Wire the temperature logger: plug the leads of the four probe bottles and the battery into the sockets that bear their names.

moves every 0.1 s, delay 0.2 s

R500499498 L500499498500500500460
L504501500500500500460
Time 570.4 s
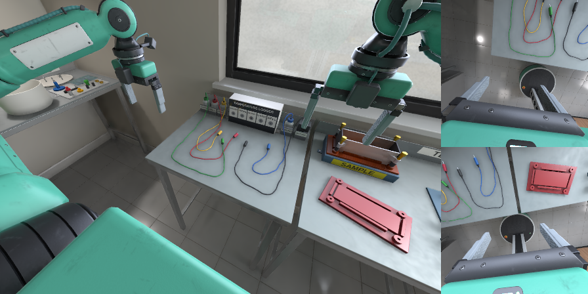C544 R560558319500600500589500454110e629524261 L441566364500600500589500454110e366536317

L510504502501500500460e505499507
L519510506502500499460e510497512
L527516510503500499462e514494516
L535520513503499498500
L540523515504499498500e523489522
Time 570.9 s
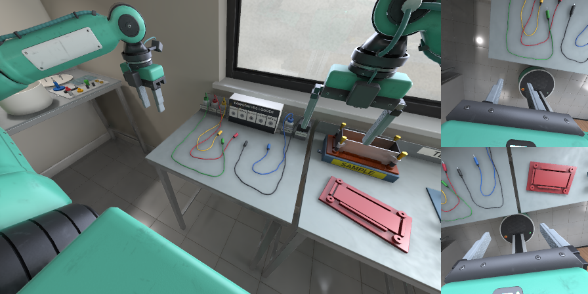C544 R560558319500600499589500454110e629524261 L447569367501600502589500454039e368535320

L542525516504499498500e527491525
L543525516504499497500e530490525
L543525517505499497500
L543525516505500498500
L543525517504500498500
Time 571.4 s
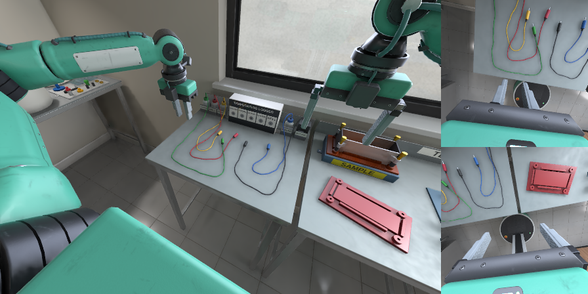C544 R560558319500600499589500454110e628524261 L468582376504600508590500456032e380530331

L543524517504499497500
L542524517505499497500e539495521
L543525517505499497500
R501499498 L543524517505499498500
L543524517505499498500
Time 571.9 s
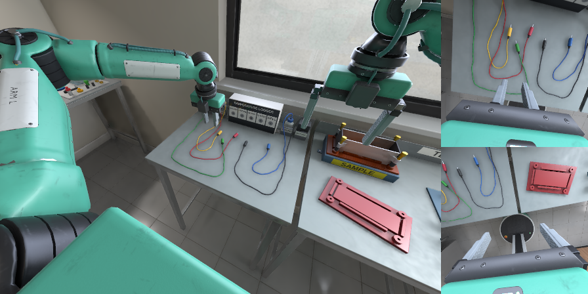C544 R560558319500600499589500454110e628524261 L491596385507598516590500456032e399526343

L542524517505499498500
L542524517504499497500e543507515
L542525517504499497500
L540526517505499498500
L536530515505499498500
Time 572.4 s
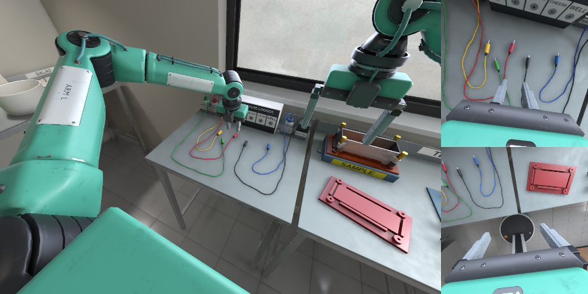C544 R560558319500600499589500454110e628524261 L513610395511597523591500458032e422529353

L530534512505499498500
L520533508504500498500e527519506
L509527504503500498500e515513503
L502518502
L499510501502500499500
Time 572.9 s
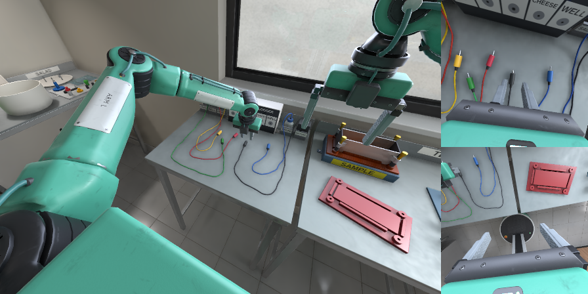C544 R560558319500600499589500454110e628524261 L529627401513595529591500459032e440537357

L499504500
hold
L500499499
hold
hold
hold
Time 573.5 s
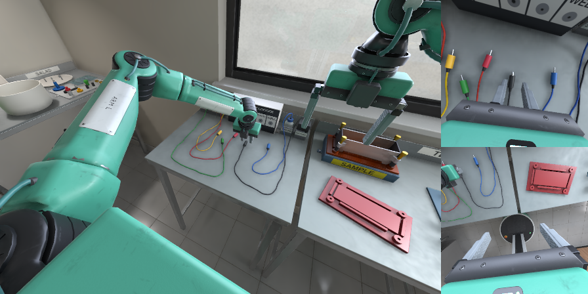C544 R560557319500600499589500454110e628524261 L529632402514594531591500459032e442540358

hold
L500498498
hold
L499498498
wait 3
L499503501500499500500
L497508502
L496512502500499500500
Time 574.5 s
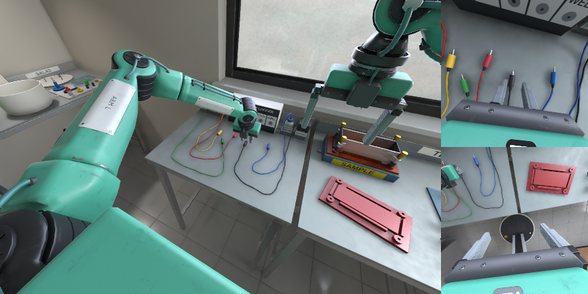C544 R560557319500600499589500454110e628524261 L529631402514594531591500459032e442540358

L497512501
L499510500
L500507499
L500503499e502507501
Le501506501
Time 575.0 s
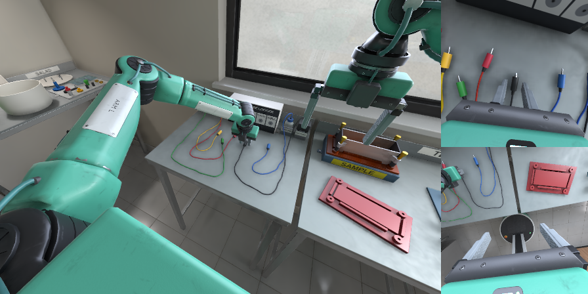C544 R560557319500600499589500454110e628524261 L528637403514594531592500460032e442543359

hold
L499499499500500500468
hold
hold
hold
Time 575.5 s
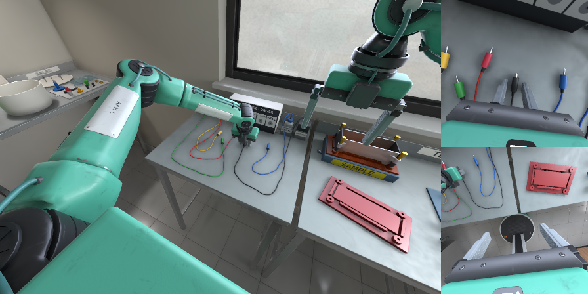C544 R560558319500600499589500454110e628524261 L527638403514594531592500460026e442545359

hold
hold
L500492498
L500484499
L501473500501501500500
L501465503500502500500
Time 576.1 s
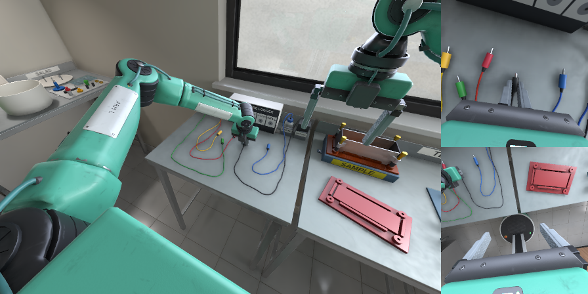C544 R560558319500600499589500454110e628524261 L527637403514594531592500460013e441545359

L502463510500502501500
L503467520500502500500e507491499
L505478532500502500500e514498500
L507488540500502500500
L508499541501502500500
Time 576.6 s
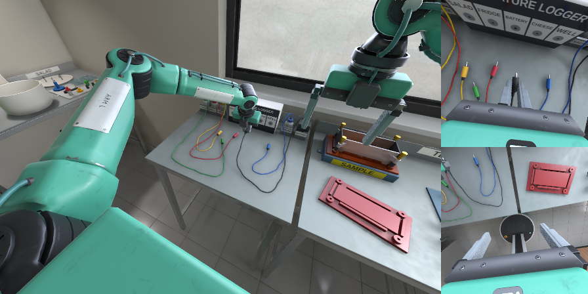C544 R560558319500600499589500454110e628524261 L528620410515594531590500457013e440538358

L508506536501502500500
L507511526
L506512517
L505509509
L502505504
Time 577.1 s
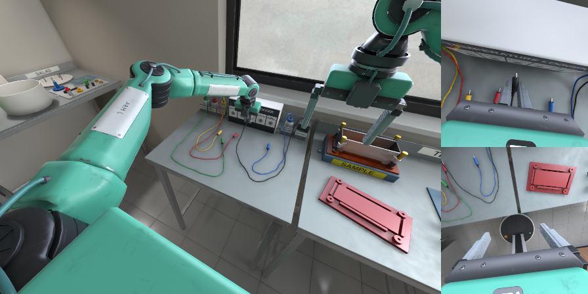C544 R560558319500600499589500454110e628524261 L532622428515594530589500454013e450546359

hold
L500499499
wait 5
L500499499
L501499501
L502499503
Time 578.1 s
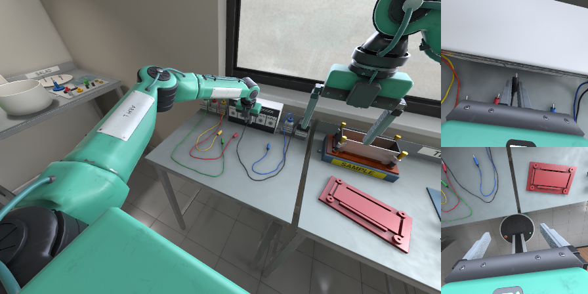C544 R560557319500600499589500454110e628524261 L533624431515594530589501455013e454549359

L502499504
L502499504
L502498503
L502498503
L503498503e512504499
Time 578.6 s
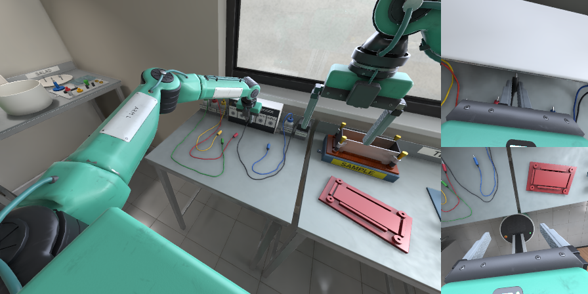C544 R560557319500600499589500454110e628524261 L534625433515594530589501455013e456550359

L503499504501500499500e511502499
L503499505
L504499506
L504499508
L505499508
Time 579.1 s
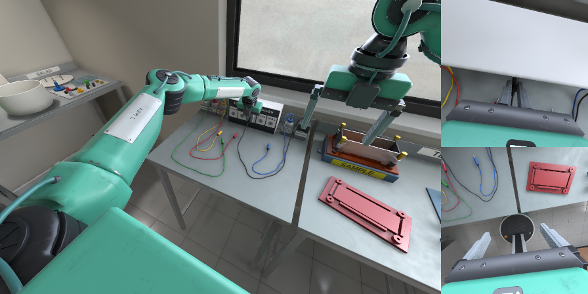C544 R560558319500600500589500454110e628524261 L535625435515594530589500455013e459551359

L505500508
L505500508
hold
hold
L502499503
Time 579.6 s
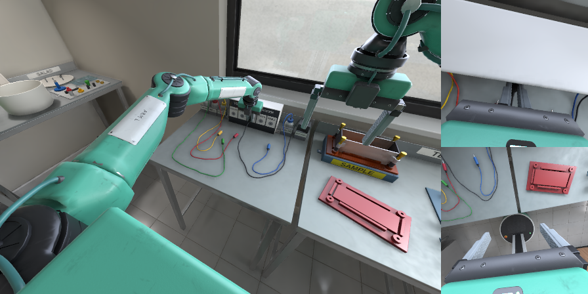C543 R560558319500600500589500454110e629525262 L536625437514595529589501455013e463553359

L499499498
L499499497
hold
hold
hold
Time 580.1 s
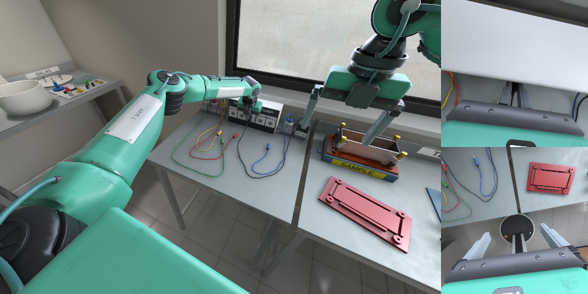C544 R560558319500600499589500454110e628524261 L535625435515594530589500455013e459551358

L500499497500500500514
hold
hold
hold
L499497499
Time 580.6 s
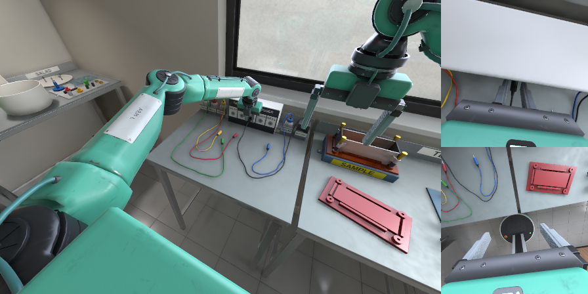C544 R560558319500600499589500454110e628524261 L535625435515594530589500455027e459551358

L499492498
L497486495
L494482491
L489481487500498500500
L479485482500494500500e476481499
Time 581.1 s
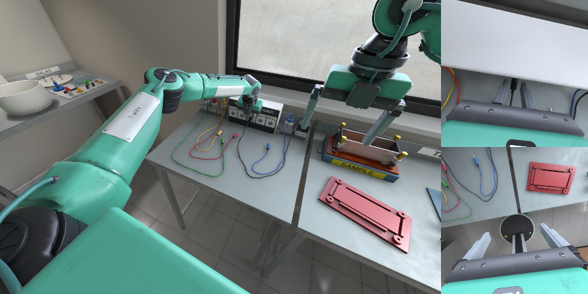C544 R560558319500600499589500454110e628524261 L535622434515594531589500455027e457549358

L468493476500490500500
L461498472500487500500
L458501470500486500500
L457504469499486500500e464489495
L458508470499486501500
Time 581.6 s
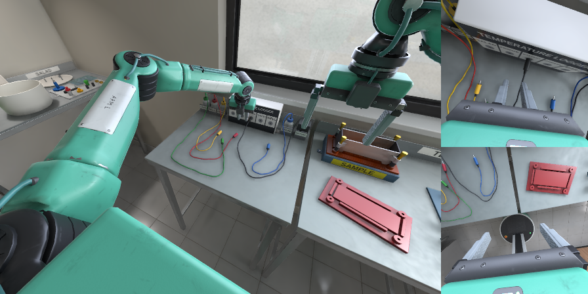C544 R560558319500600499589500454110e628524261 L522616424511594533594500467027e441539358

L463517473499486501500e470507496
L471525479500487500500e477519499
L479527485500490500500
L488522491500493500500
L494514494500495501500
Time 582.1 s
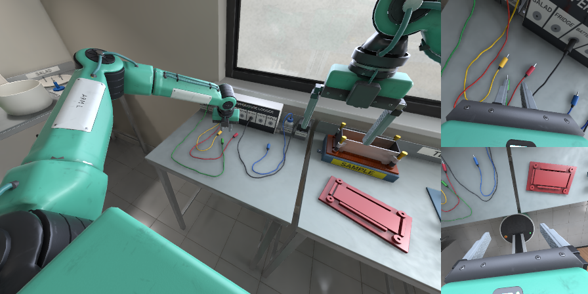C544 R560557319500600499589500454110e628524261 L502624410503594535600500492027e422539356

L498507496
L500501498500499500500
hold
hold
hold
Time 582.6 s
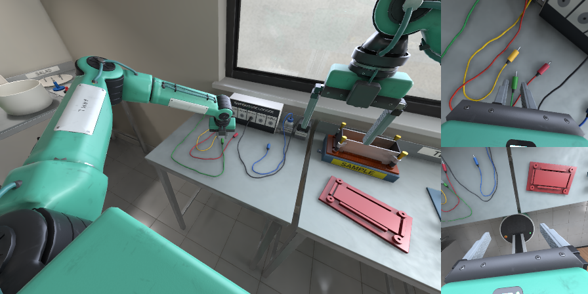C544 R560557319500600499589500454110e628524261 L499631407500594535600500500027e421542356

hold
L501504499
L501510499
L501513499499499500500
L501512499
L501510499500500500500
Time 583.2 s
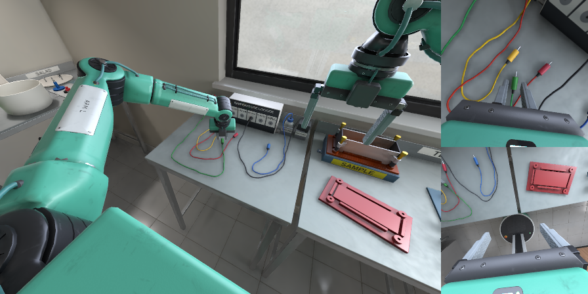C544 R560557319500600499589500454110e628524261 L499633408500594535600500500027e421543356

L500507498
L500503498
L500500499
hold
L500498499500500500473
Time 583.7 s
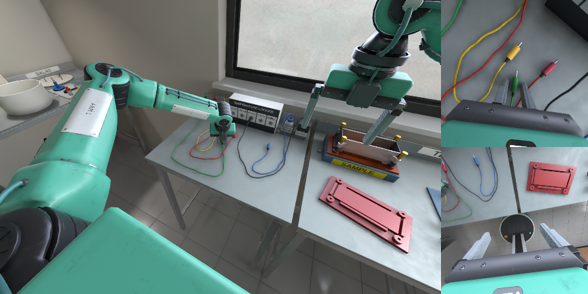C544 R560557319500600499589500454110e628524261 L499638407500594534600500501027e423546357

hold
hold
L500499499
hold
hold
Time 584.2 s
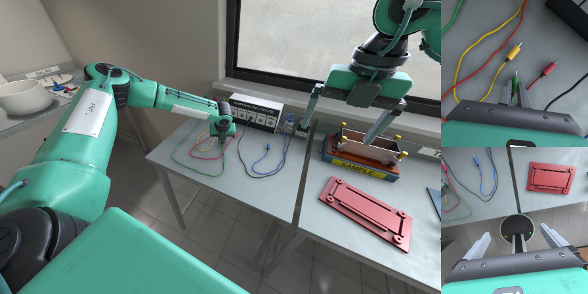C544 R560557319500600499589500454110e628524261 L499638408500594534600500501013e423546357

hold
L500491498500502500500e502495500
L501481499500504500500
L503469500501507500500
L508461500501509500500
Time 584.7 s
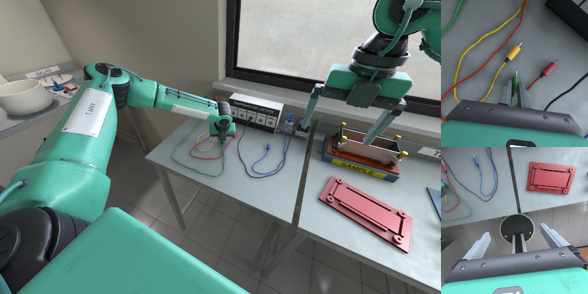C544 R560557319500600499589500454110e628524261 L499638407500594534600500499013e422545356

L519462503500510500500e509486500
L530470507500511500500e522488503
L544482510500512500500
L552492512500512500500
L555498513500513500500
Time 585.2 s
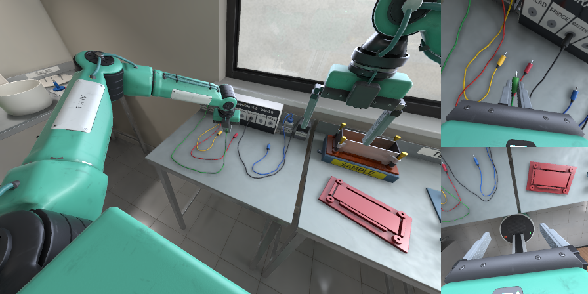C544 R560558319500600500589500454110e629524261 L507621410506594534599500483013e424538356

L554499513501513500500
L550501513501512499500e549512502
L545504514501511499500
L532510515501507500500
L519514513
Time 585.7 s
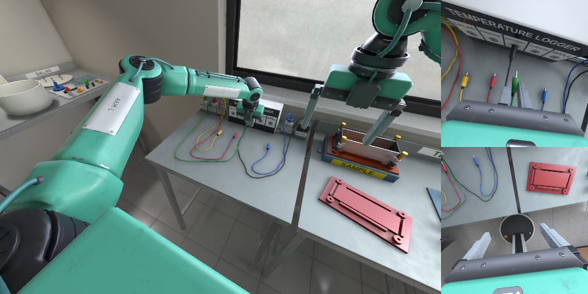C544 R560558319500600499589500454110e628524261 L535619417513594531592500461013e448543358

L508511510
L502506505
L500502501
hold
hold
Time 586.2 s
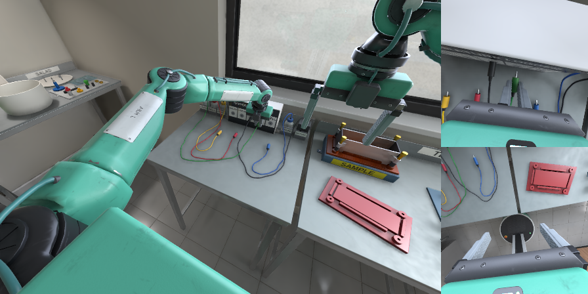C544 R560558319500600499589500454110e628524261 L545624424515594531589501455013e461550358

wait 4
L499498499
hold
hold
hold
L500499500
L500498502
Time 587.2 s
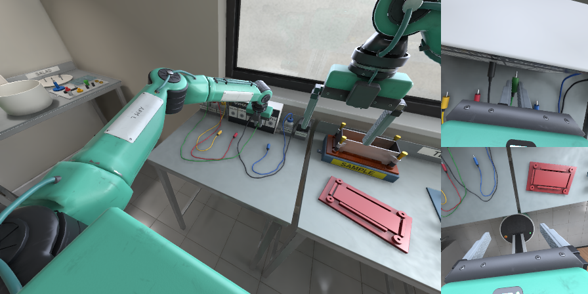C544 R560558319500600499589500454110e628524261 L545625424515594531589501455013e461550358

L501498503
L502498504
L503499503
L503498504
L502498504
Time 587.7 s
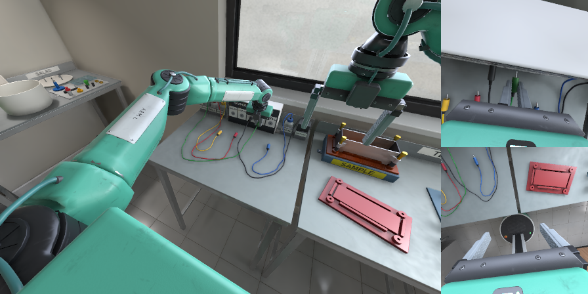C544 R560558319500600499589500454110e628524261 L545625426515594531589501455013e462551358

L502499504
L502499504
L503499505
L503499506
L503499506501501499500
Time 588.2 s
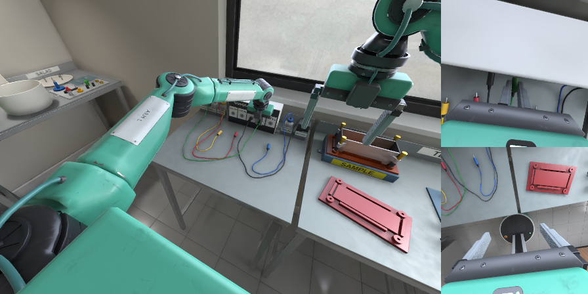C544 R560558319500600500589500454110e628524261 L547625428515594530589501455013e466553357

L504499508
L504499509
L504499507
hold
hold
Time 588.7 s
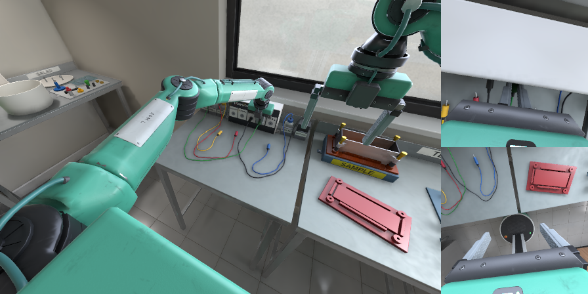C544 R560557319500600500589500454110e629524262 L548625430515595529589500454013e469555358

L501499503
L499499498
L499499497
hold
hold
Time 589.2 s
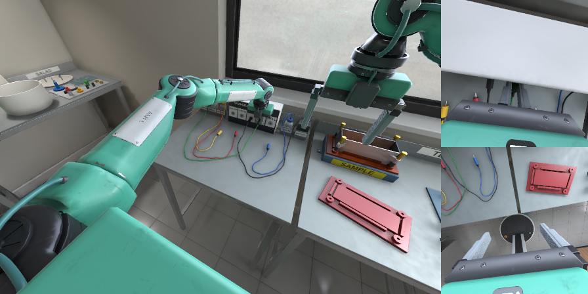C544 R560558319500600499589500454110e628524261 L547625429515594530589500455013e467554357

L500498498500500500500
L500498498500500500519
hold
L499498498
hold
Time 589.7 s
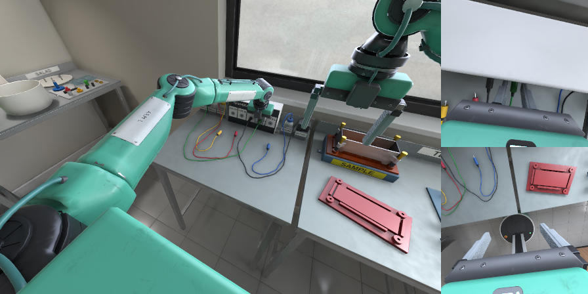C544 R560558319500600499589500454110e628524261 L547625429515594531589500455032e466553357

L499498498
L498493497e502495499
L497487495
L494482493
L489481492500499500500
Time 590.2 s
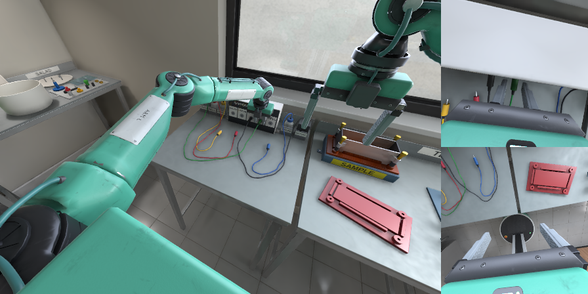C544 R560558319500600499589500454110e628524261 L547623429515594531589500455032e465552357

L477486492500497500500
L465493492500495500500
L455501493499493500500
L453508493499493500500e463495501
L458518493500493500500
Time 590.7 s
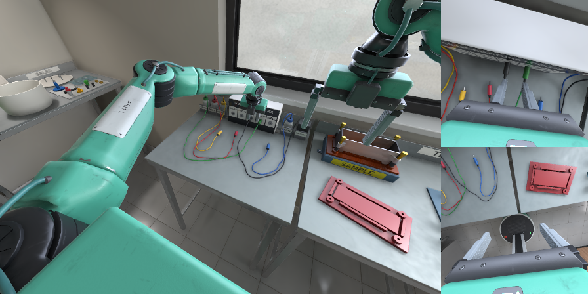C544 R560558319500600499589500454110e628524261 L535617425514594532591500460032e453545358

L468525494500493500500
L480526496499494500500
L489521498500496500500
L495514498
L497506498500499501500
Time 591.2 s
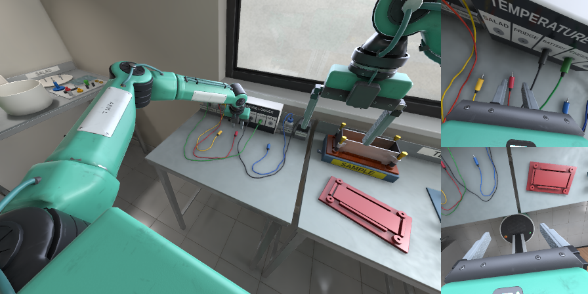C544 R560558319500600499589500454110e628524261 L518628423511594532596499471032e438546359

L499501498
L500499498500500500500
hold
hold
hold
hold
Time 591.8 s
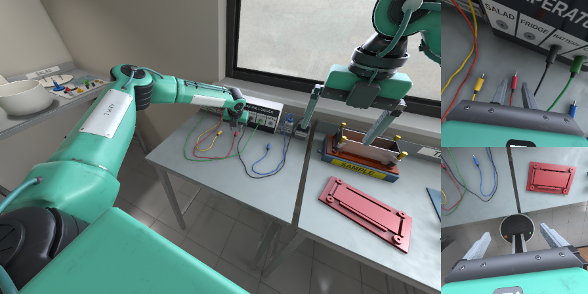C544 R560558319500600499589500454110e628524261 L517631422510594533596500472032e437548359

hold
L501499499
hold
L501499498
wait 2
L500503499
L500509499500499500500
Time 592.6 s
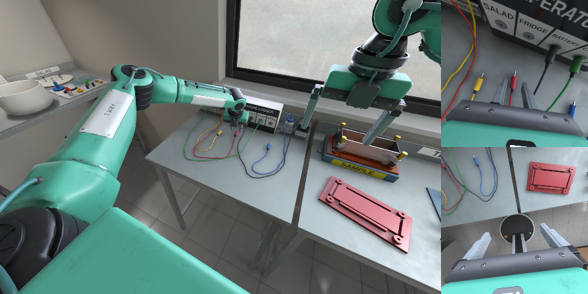C544 R560558319500600499589500454110e628524261 L517631422510594533596500472032e437548359

L500513498
L500513498e507507501
L500510499e508505501
L500507499
hold
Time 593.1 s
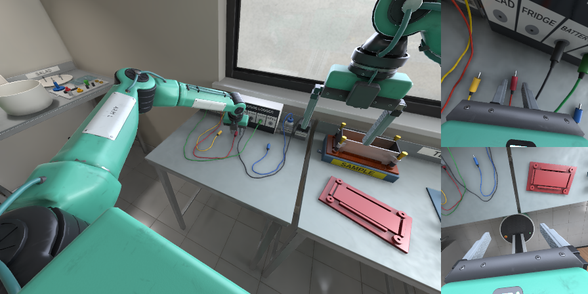C544 R560558319500600499589500454110e628524261 L517636422509594533596500473032e439550359

hold
L500499499500500500468
hold
L500499498
hold
